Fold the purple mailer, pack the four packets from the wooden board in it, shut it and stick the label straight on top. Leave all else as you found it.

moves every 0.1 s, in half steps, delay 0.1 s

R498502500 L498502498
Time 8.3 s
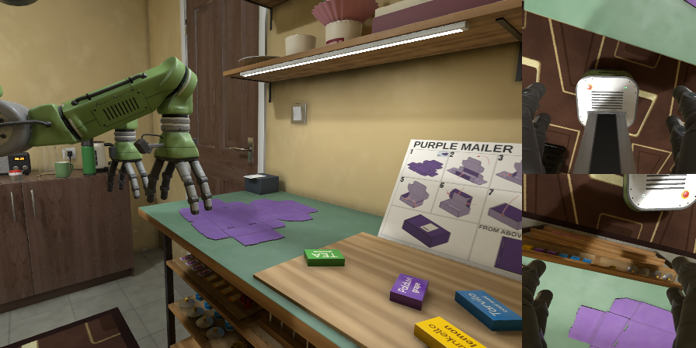C509 R456540406500600500419500559126t518426647i518574647m482574647r482426647e388503379 L400549472500600500581500441126t518574647i518426647m482426647r482574647e329502445

L498482498
R498502498 L498452500
L498452500
L498478498
hold
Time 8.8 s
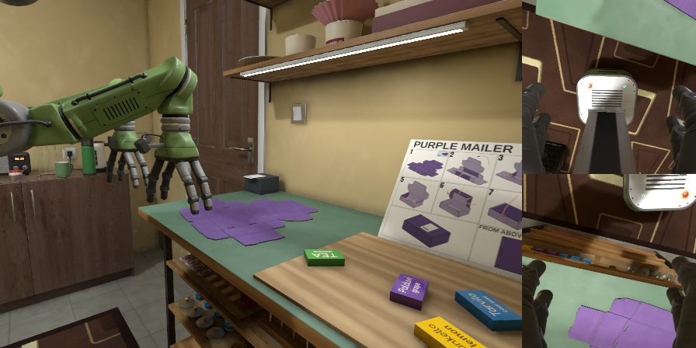C509 R456540406500600500419500559126t518426647i518574647m482574647r482426647e388503379 L399540472500600500581500441126t518574647i518426647m482426647r482574647e330498445

hold
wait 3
L498504498
hold
hold
hold
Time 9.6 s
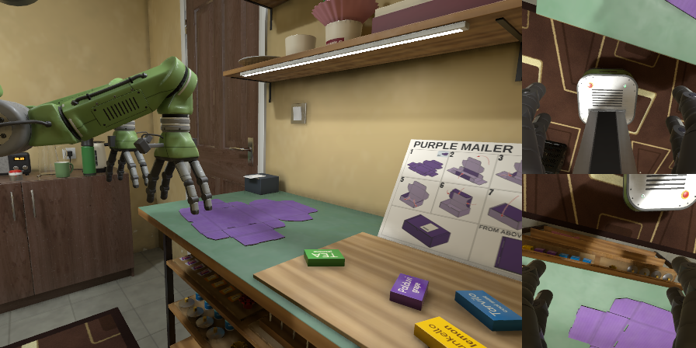C509 R456540406500600500419500559126t518426647i518574647m482574647r482426647e388503379 L399541471500600500581500441126t518574647i518426647m482426647r482574647e330498445

hold
Re504508501 Le502494500
hold
hold
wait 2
B502499495
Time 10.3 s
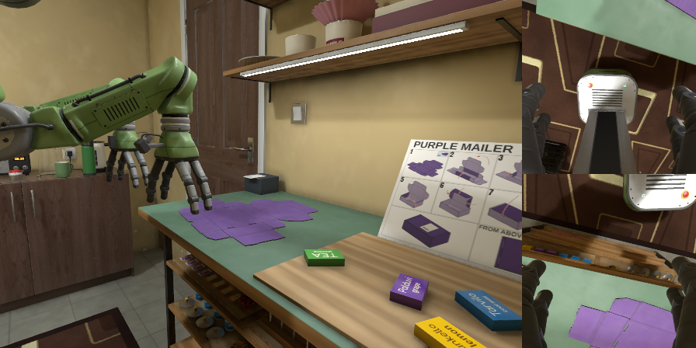C509 R456540406500600500419500559126t518426647i518574647m482574647r482426647e388504379 L399541471500600500581500441126t518574647i518426647m482426647r482574647e330498445

B507495482
B513490464
B519485449
B522483442
B522483442
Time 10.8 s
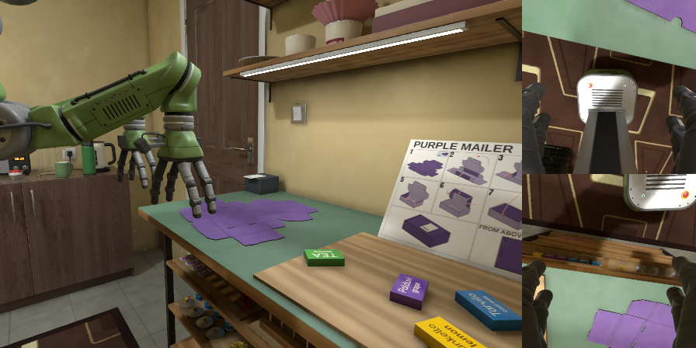C509 R463539395500600500427500568126t518426647i518574647m482574647r482426647e395504375 L415540466500600500573500432126t518574647i518426647m482426647r482574647e346498449

B519485449
B514489462
B506495480
hold
hold
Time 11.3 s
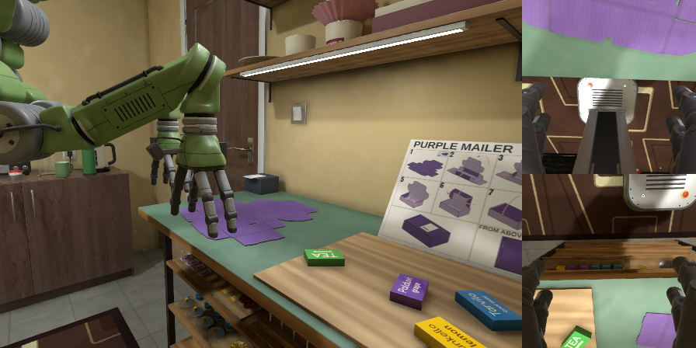C509 R473540379499600500437499578126t518426647i518574647m482574647r482426647e399504371 L436541457499600500563500422126t518574647i518426647m482426647r482574647e360498450

L494502503
hold
hold
hold
hold
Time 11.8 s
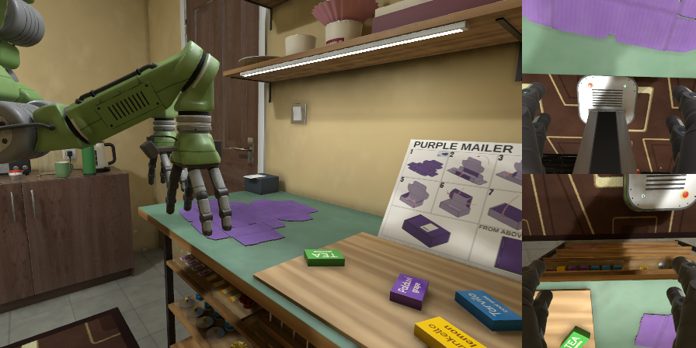C509 R472540380500600500437500578126t518426647i518574647m482574647r482426647e400504371 L434541457500600500563500422126t518574647i518426647m482426647r482574647e360498450

hold
hold
hold
R498510500e502502500 L498510500e502502500
R500526500e502516500 L500524500e502518500
